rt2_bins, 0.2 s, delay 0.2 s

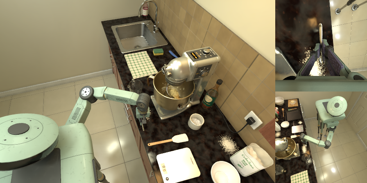R 314 -502 19, 0 0 -100, 20 98 0, 5. Camera -204 -303 1037, 60 -19 -78, -30 -95 0

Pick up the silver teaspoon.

0 127 130 129 128 128 111 255
